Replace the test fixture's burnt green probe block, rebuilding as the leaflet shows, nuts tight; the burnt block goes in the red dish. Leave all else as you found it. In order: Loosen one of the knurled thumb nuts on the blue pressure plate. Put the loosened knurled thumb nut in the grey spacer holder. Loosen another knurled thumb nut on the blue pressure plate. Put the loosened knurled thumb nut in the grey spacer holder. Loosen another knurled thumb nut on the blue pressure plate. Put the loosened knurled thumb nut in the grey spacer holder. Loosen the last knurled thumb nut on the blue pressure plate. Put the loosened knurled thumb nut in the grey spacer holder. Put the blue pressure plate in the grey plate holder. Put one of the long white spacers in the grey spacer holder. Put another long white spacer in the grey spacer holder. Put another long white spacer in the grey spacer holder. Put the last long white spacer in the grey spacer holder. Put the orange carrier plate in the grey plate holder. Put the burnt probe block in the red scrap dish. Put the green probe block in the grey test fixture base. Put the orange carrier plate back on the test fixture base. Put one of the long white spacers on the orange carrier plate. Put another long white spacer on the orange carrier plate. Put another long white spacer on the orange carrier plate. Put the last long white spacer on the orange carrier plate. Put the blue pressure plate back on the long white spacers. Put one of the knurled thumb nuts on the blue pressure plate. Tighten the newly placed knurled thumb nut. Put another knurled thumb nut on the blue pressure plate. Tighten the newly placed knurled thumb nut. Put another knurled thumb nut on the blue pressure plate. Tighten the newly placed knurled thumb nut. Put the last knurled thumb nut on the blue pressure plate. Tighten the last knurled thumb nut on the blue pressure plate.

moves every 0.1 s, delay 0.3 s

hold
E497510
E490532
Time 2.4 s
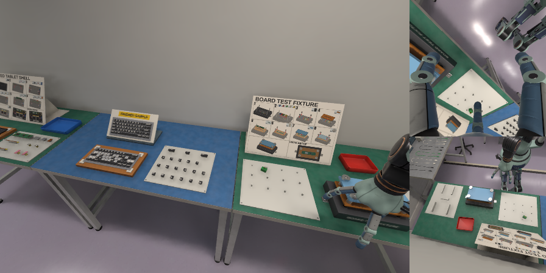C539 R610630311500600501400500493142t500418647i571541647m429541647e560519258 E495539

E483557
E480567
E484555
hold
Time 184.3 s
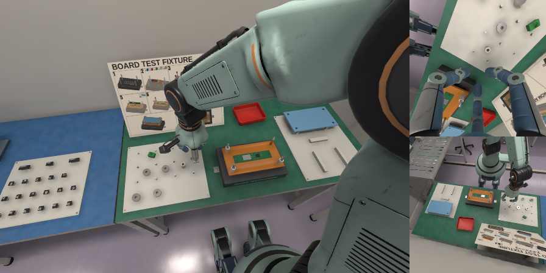C556 R491627319499600501480499598033t500475647i521512647m479512647e536512265 E490556

R564501498500502499500
R564501498
R564501498
R563501498500501498500
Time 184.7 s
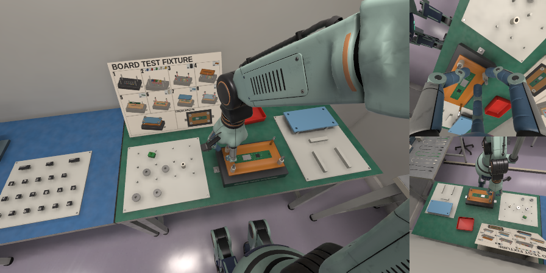C556 R522625318499600500482500598033t500475647i521512647m479512647e546508253 E490556

R561502498
R554507498499501499500
R543514498
R525522499
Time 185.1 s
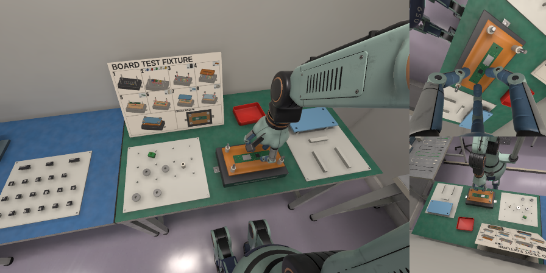C556 R549625317499600500483499599033t500475647i521512647m479512647e547507250 E490556

R508526499
R501524500
R500520500
R500515500
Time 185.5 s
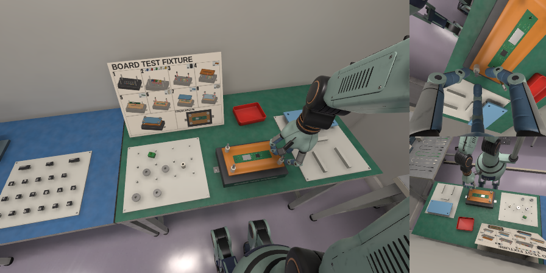C556 R564631316499600499484500599033t500475647i521512647m479512647e548508255 E490556

R500510500
hold
hold
hold
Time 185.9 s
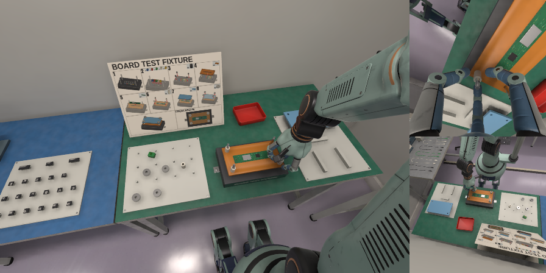C556 R564640316500600499484501599033t500475647i521512647m479512647e549510263 E490556

Rt500512500i490494500m511494500
Rt500513500
Rt500512500i490494500m510494500
Rt500505498i494496497m506496497
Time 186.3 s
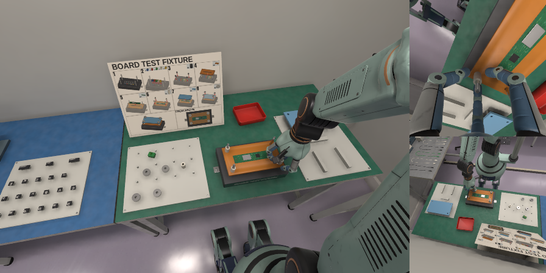C556 R564641316500600499484500599029t500477647i520512647m480511647e549510263 E490556

Rt500508495i490494494m512493493
R500501500t500509495i489494493m512493492
R500498500
R500493500
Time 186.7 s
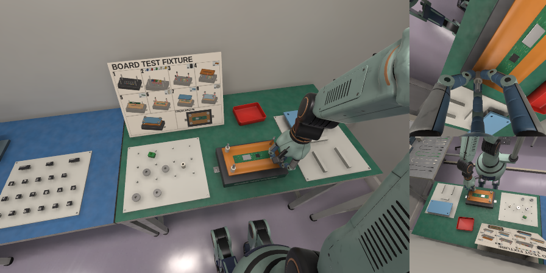C556 R564640316500600499484500599011t500487647i512506646m488507647e549510263 E490556

R500488500
R500484500
R500479500
R500474501
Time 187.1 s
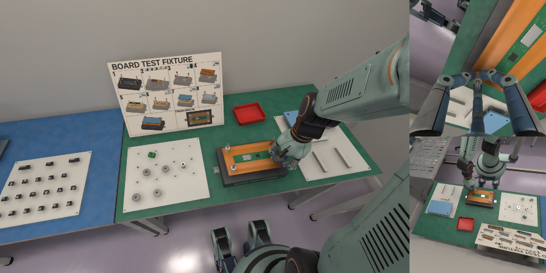C556 R564638316500600500484500599010t500487646i511506646m488507646e549510261 E490556

R491475498
R474481494t500509495i489495494m512492493
R458488490t500510495i487495493m514491492
R447495488500500500500t500509495i489496494m512492493
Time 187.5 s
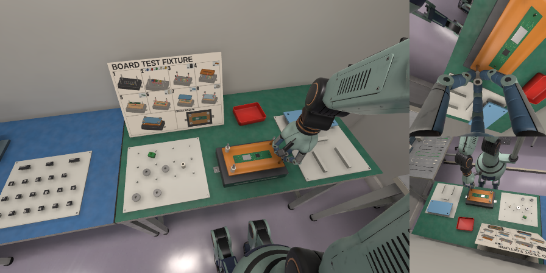C556 R563628316500600500484500599010t500487646i511506646m488507646e547508252 E490556

R441499486t500510495i488494493m514491492
R439500486t500511494i486493492m515490490
R439501486m516490490
R438501486
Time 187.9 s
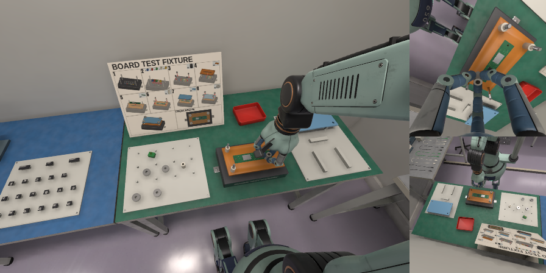C556 R541624311501600500484500599010t500488646i511506646m488507646e548506244 E490556

R439501485500500501500
R439501486
R442510487
R450525488
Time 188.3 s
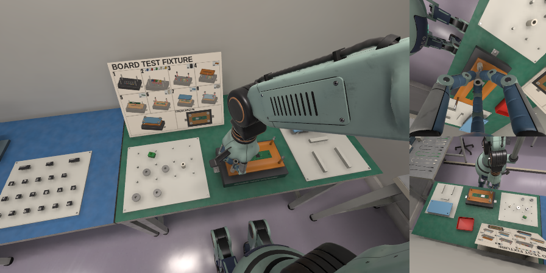C556 R515624305501600500484500599009t500488646i511506646m488507646e549507247 E490556

R461541490
R475553494
R487553497
R495544498
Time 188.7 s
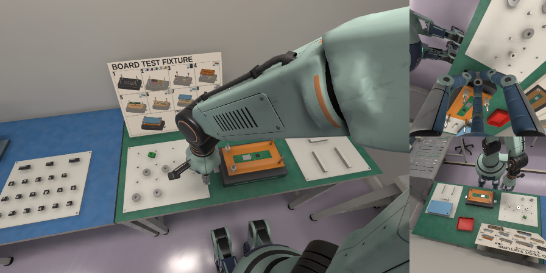C556 R493634300501600500484500599009t500488646i511506645m488507646e539510260 E490556

R499532499
R500519500
R500511500t500509496i488496494m514490492
R500506500t500507496i490497495m511492493
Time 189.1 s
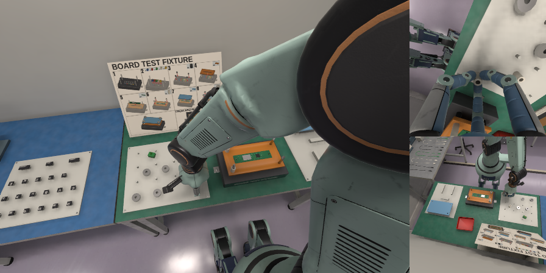C556 R490653299501600500484500599009t500488646i511506645m488507646e526517271 E490556

R500503500
Rm512492493
hold
hold
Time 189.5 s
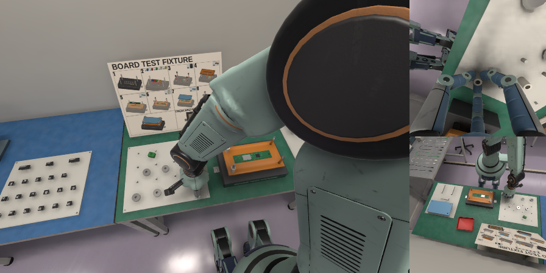C556 R490656299500600500484500599010t500487646i511507646m488507646e525518273 E490556

R500500500500499500500t500504498i495498498m506496497
R500500500500498500500t500500501i499500500m501500500
R500500500500498500500t500498500i502501500m498501500
R500500500500498500500t500496500i504502500m497502500
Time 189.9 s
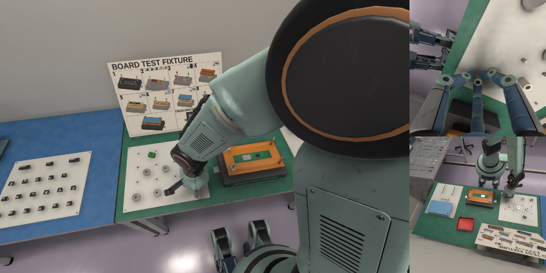C556 R490656299500600500484500599010t500487646i511507646m488506646e525518273 E490556

R500500500500498500500t500490500i509505500m491505500
R500497500500498500500t500490500i509505500m491505499
R500487500m494504500
R501476500i503502501
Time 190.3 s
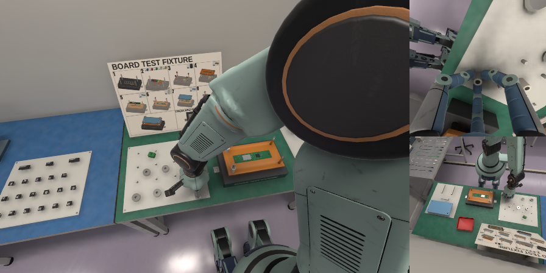C556 R490656299500600500481500598016t500484646i514508646m485508647e525518273 E490556

R501465501
R503457503
R509451510499501500500
R518451518499502500500
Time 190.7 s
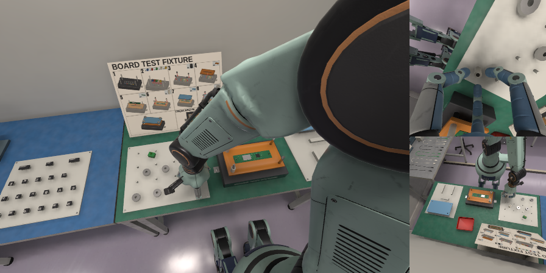C556 R490646300500600500479500598034t500475646i521513647m478513647e531514267 E490556

R528465529500502499500
R536483538500502499500
R541494544
R543500544500502499500
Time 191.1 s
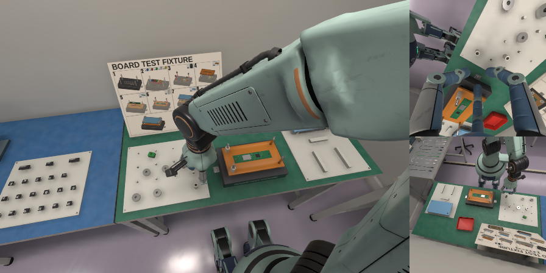C556 R497627307499600500481500598034t500475646i521513647m478513647e542509257 E490556

R537507537
R529514530
R516522516
R506526506
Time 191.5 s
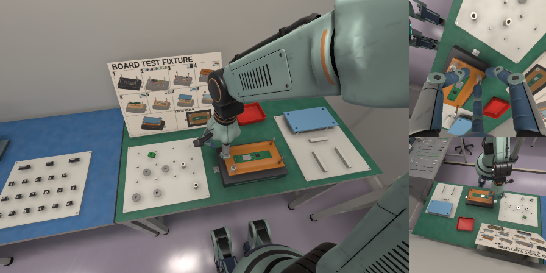C556 R513626323499600499483500599034t500475646i521513647m478513647e543510260 E490556

R501525501
R500520500
R500515499
R500510499
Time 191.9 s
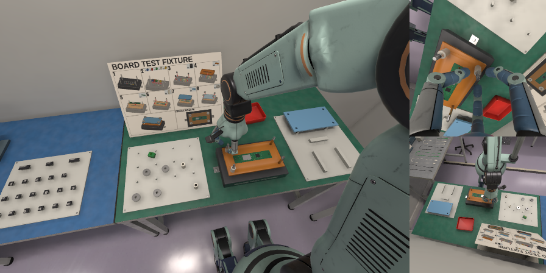C556 R519636329500600500484500599034t500475646i521513647m478513647e540513270 E490556

R500505500
hold
hold
hold
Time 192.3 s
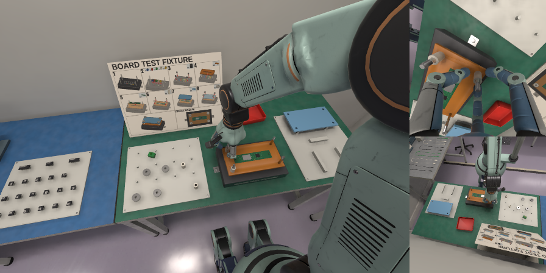C556 R519641329500600500483500599034t500475646i521513647m478513647e539515273 E490556

Rt500511501i489493500m510494500
hold
Rt500512500i490494500m511494500
Ri495497499m505497499
Rt500503499i496498498
Rt500505497i492495495m506496496
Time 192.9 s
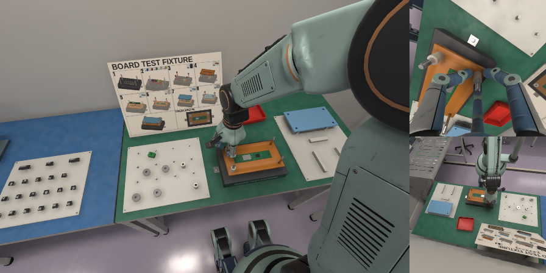C556 R519641329500600500484500599019t500483647i515509647m484509647e539515273 E490556

Rt500509495i488493492m511494493
Ri487493492m512494493
R501498500t500509495
R501494500t500509495
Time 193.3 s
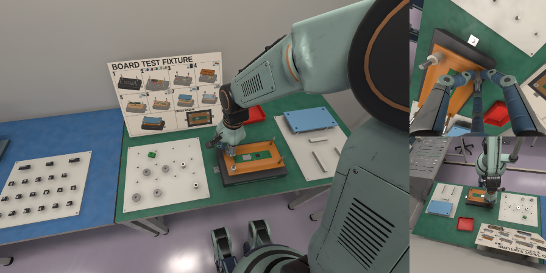C556 R519641329500600500484500599011t500486647i511507647m488507647e539515273 E490556

R500488500
R500483500t500510495i486492492m512493493
R500479500t500511494i485492491m513492492
R500475501
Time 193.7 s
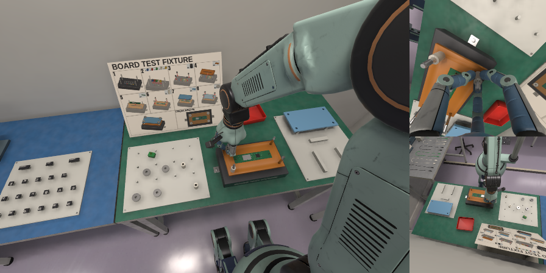C556 R519639329500600500484500599010t500487646i511506646m488507646e540514271 E490556

R492475495
R477480484i484491490m514492491
R463487474t500510496i486492492m513493493
R454495467t500508496i488493493m511494494
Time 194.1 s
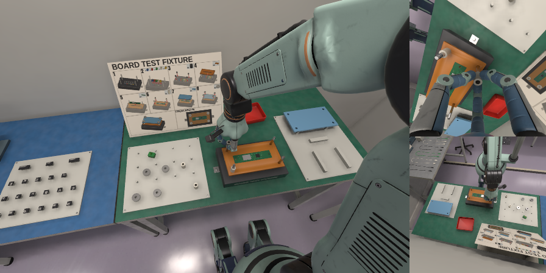C556 R518629329500600500484500599010t500487646i511506646m488507646e542511264 E490556

R449501464t500510495i486492492m513493493
R448505463t500511494i485492491m514492492
R449513464t500512494i484491490m515492491
R453524466
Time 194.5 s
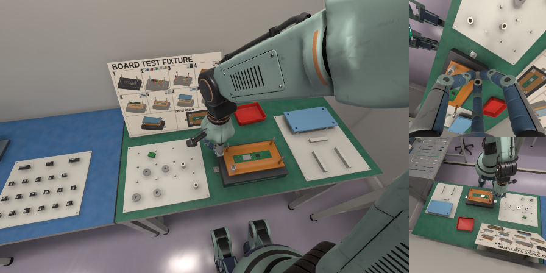C556 R501624317501600500484500599010t500487646i511506646m488507646e541510260 E490556

R459537471
R469549478
R480552486
R491545493
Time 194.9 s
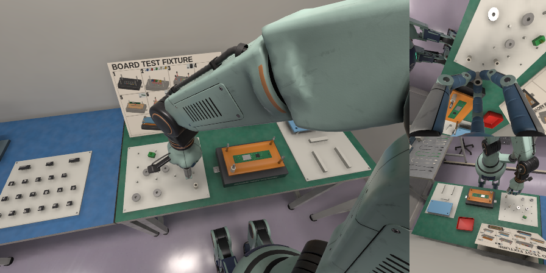C556 R480632302501600500483500599010t500487646i511506646m488507646e530513264 E490556

R497533497
R500519499
R500511500
R500507500
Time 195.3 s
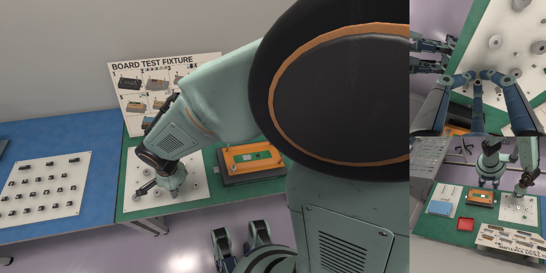C556 R473652297501600500484500599010t500487646i511506646m488507646e517520272 E490556

hold
hold
hold
Rt500509496i487494494m511493494
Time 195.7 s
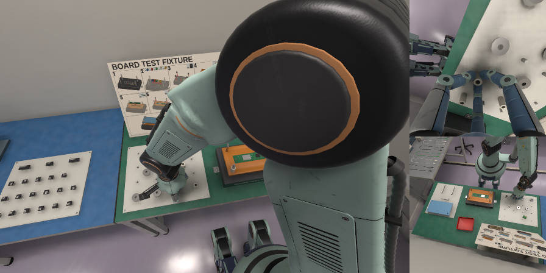C556 R472656296500600500484500599010t500487646i511506646m488507646e516522274 E490556

R500500500500499500500t500503499i496498498m504498498
R500500500500498500500t500499500i501500500m499501500
R500500500500497500500t500497500i503501500m497502500
R500500500500497500500t500495500i504502500m496502500
R500497500500498500500t500489500i510506500m490505500
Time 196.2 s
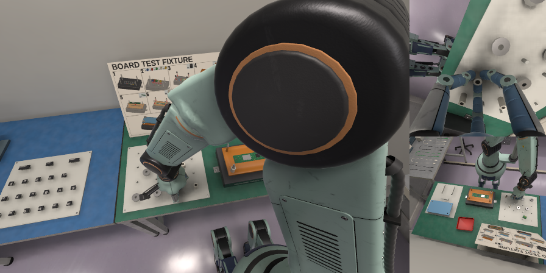C556 R472656296500600500483500598011t500487646i512506647m488507646e516522274 E490556

R500487500500499500500t500491500i508505500m493504500
R500476500
R503467501
R507461502500501500500
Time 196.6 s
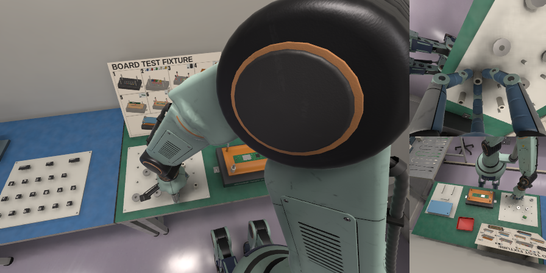C556 R472654296500600500479500598030t500477646i520511647m480511646e517521273 E490556

R517459504
R527459507500501499500
R538466510500501499500
R546476512499502500500
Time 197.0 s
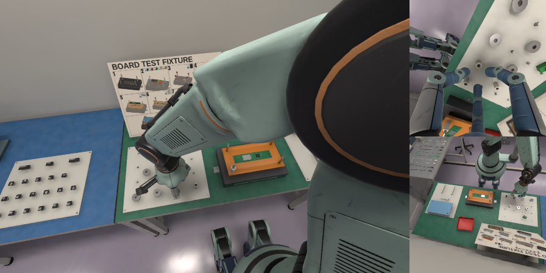C556 R475640297499600500480500598033t500475646i522512647m479512646e525515267 E490556

R551485514
R554492515500501499500
R555497514500502499500
R552501513
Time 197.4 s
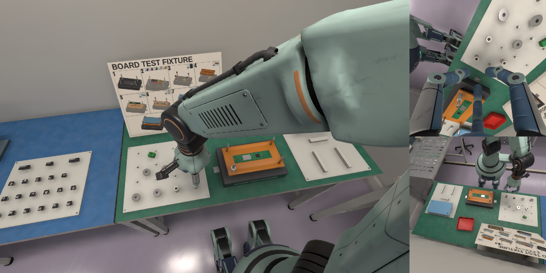C556 R492627301499600500482500598034t500475646i522512647m479512646e541509257 E490556

R545507512
R534514509501501498500
R519522505
R506526502500500499500
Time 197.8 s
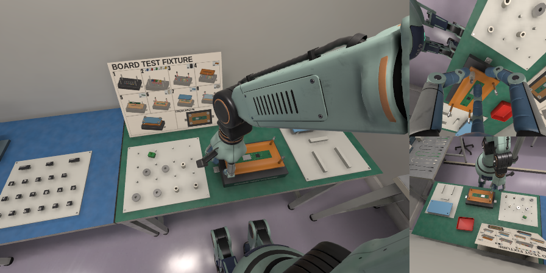C556 R517626308498600499483500599034t500475646i522512647m479512646e548507249 E490556

R501524501
R500520500
R500514500
R500510500
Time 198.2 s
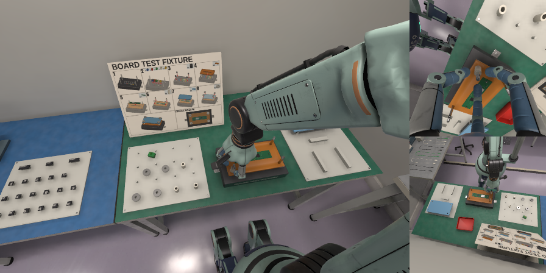C556 R522636309500600499484501599034t500475646i522512647m479512646e545508256 E490556

hold
hold
hold
hold
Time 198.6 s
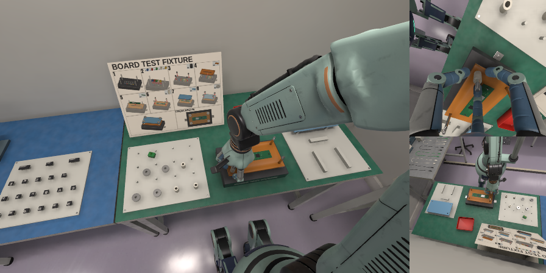C556 R522641309500600500484500599034t500475646i522512647m479512646e543510260 E490556

Rt500511500i490494500m509495500
hold
Rt500512500i489494500m510494500
Rt500502499i496498498m503498499
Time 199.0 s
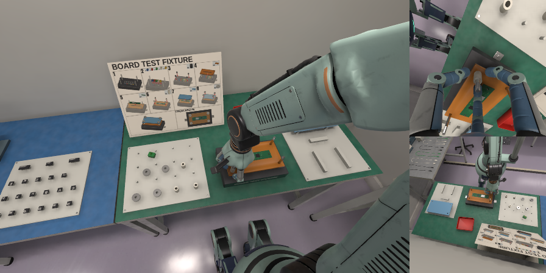C556 R522641309500600500484500599030t500477647i520511647m480512646e543510260 E490556

Rt500506497i492496495m508496496
R500501500t500510494i486492491m513493492
Rt500513494i485491491m515492491
Rt500510495i488493493m512493493
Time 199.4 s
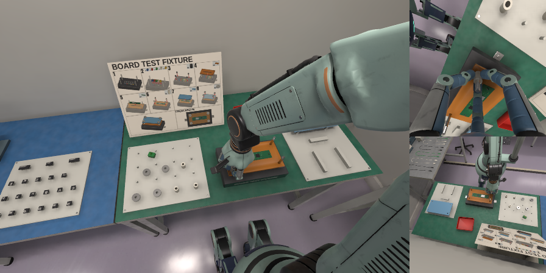C556 R522641309500600500484500599013t500485647i513507647m487507646e543510260 E490556

R500497500t500507497i490495495m509495495
R500493500
R500488500
R500484500
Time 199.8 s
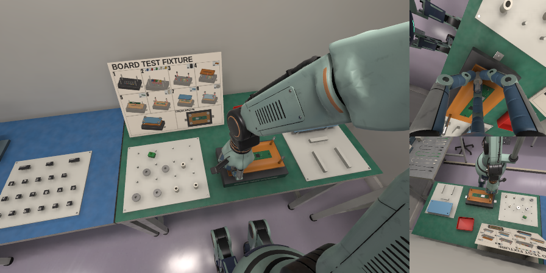C556 R522640309500600500484500599010t500487646i512506645m488507645e543510260 E490556

R500479500
R500475500
R491475505500499500500
R476480513500498500500t500508496i489495494m510494495
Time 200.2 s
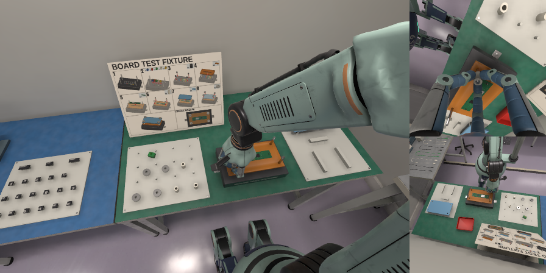C556 R522635309500600500484500599010t500487646i512506646m488507645e545508256 E490556

R461487522500496500500i490495495m509494495
R450495527500494500500t500509496i488494494m510493494
R445501529500493500500t500510495i487493493m512493493
R444504529500494500500t500511495i486492492m514492492
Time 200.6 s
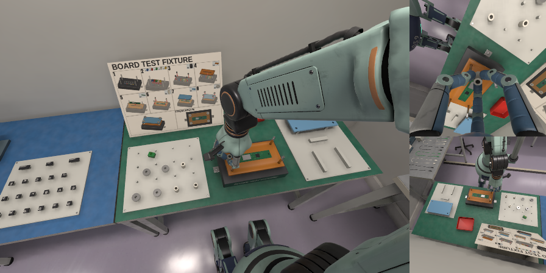C556 R513624314500600500481500598010t500487646i511506646m488507646e545508254 E490556

R446512529500494501500
R451524526500493501500
R460538521500493501500
R472551515501493501500
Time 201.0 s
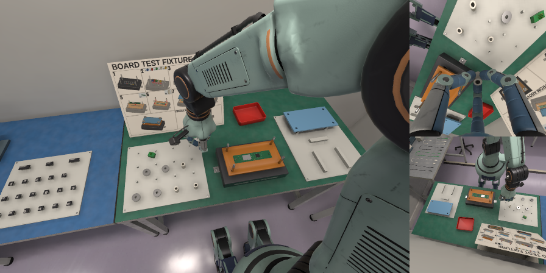C556 R491625325501600500472501596010t500487646i511506646m488507645e536513267 E490556

R484552509501494501500
R493545504501495501500
R498532501501497501500
R500519500
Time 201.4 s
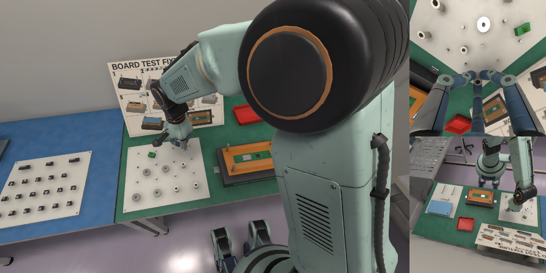C556 R476646334501600499462501592010t500488646i511506646m488507645e519527285 E490556

R501511500t500509495i488494493m512493493
R501506500t500507496i491495495m509494495
R500503500
R500502500
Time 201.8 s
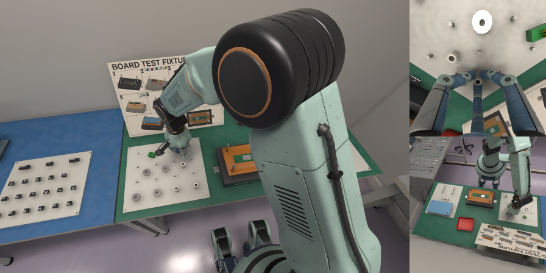C556 R475655334501600500459500591010t500487646i511506646m488507645e516531288 E490556

R500501500
Rt500508496i490495495m510494494
Rt500509495i488494493m512493493
R500501500500499500500t500505498i494497497m506497497
R500501500500498500500t500499500i500499500m500500501
R500501500500498500500t500498500i502501500m498501500
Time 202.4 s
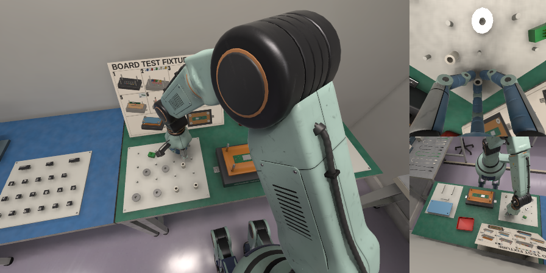C556 R475656334500600500459500591010t500487645i511506646m488506645e516532289 E490556

R500501500500498500500t500496500i504502500m496502500
R500500500500497500500t500489500i510506500m491506500
R500498500500497500500t500477500i521513500m480512500
R500492500t500468501i528517501m472516501
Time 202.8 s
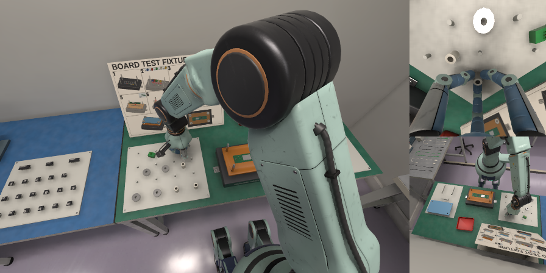C556 R475656334500600500457500590015t500485646i513507646m486508646e516532289 E490556

R500482500t500464501i532519501m467519501
R501471500500497500500t500463500i533519500m466520500
R502461500500491500500t500473500i527516499m473516499
R507455499499485500500t500483500
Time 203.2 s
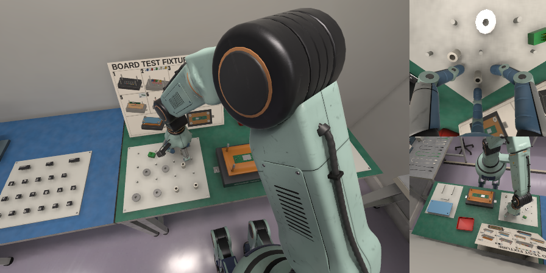C556 R475653334500600500454500589078t500452647i540523647m459523647e517530287 E490556

R516450498499480500500t500491499
R529458497500478500500
R543472495500478500500t500499500
R552486493499478500500
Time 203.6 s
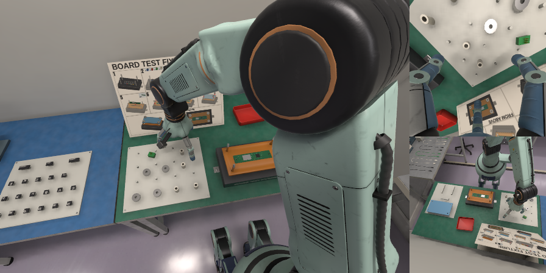C556 R477636334500600500440500580136t500424647i566538647m434538647e522524282 E490556

R556495493499477499500t500501500
R558499493500477499500
R558500492500477499500
R559500492499477499500
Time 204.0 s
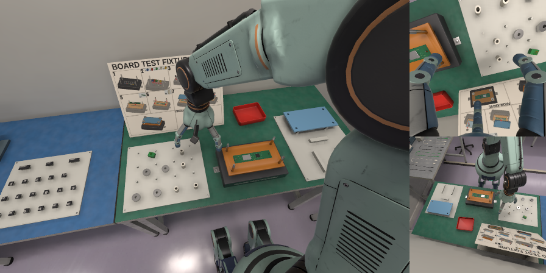C556 R497625331499600500417499555140t500422647i567539646m433539647e534515271 E490556

R558501492499478499500
R557501493500478499500
R558501493500477499500
R553504493500479499500
